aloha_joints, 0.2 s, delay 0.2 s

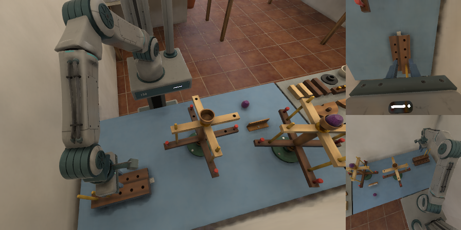R joints 30 41 18 79 -13 62 -100, 626 -192 249, 0 0 -100, 100 0 0, 30. Torso joints 550. Base. Camera 767 -11 799, -53 9 -84, 24 97 -5
[0.520, 0.714, 0.308, 1.379, -0.224, 1.080, -1.748, 0.27, 0.550, 0.000, 0.000, 0.000]

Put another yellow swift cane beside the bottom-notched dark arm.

[0.613, 0.839, 0.290, 1.186, -0.239, 1.141, -1.887, 0.27, 0.550, 0.000, 0.000, 0.000]
